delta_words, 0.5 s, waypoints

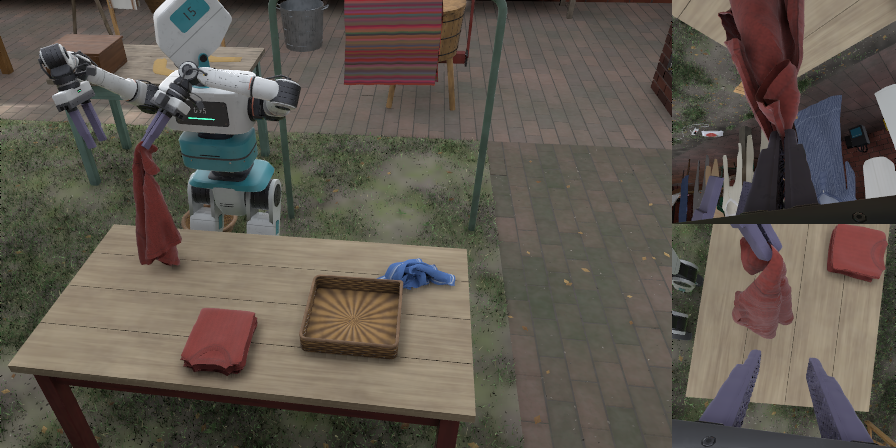R -748 818 1530, 25 95 -17, -15 -13 -98, 51. L -608 843 1546, -53 63 -57, 73 0 -69, 3. Base. Camera 2106, -2 60 80, 100 3 0

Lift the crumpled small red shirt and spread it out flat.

R left 20 down 48 away 22 tipnear 22 ccw 36 tipleft 1 open 4 L right 50 up 25 near 6 tipaway 4 cw 12 tipright 6 open 2 B500500500
